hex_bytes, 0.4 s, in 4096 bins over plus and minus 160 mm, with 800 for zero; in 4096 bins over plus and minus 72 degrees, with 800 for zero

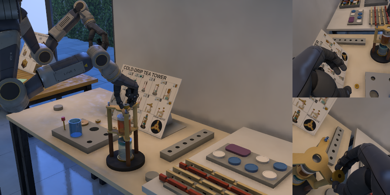R -87 490 1254, 0 100 0, 79 0 61, 20, tips 15 29 124, 24 64 125, 6 63 125, -10 42 56, -22 42 51. L -247 376 1696, -11 91 -41, -96 0 27, 32, tips 15 -24 124, 24 -70 125, 6 -70 125, -10 -40 66, -21 -39 60. Base. Camera 772, -1 35 94, 100 2 0

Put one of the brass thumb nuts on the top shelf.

8047FE877800800800F2C800800800800800800800800800800800800800800800800800800800800800AAE800800800800800800800800800800800800800800800800800800
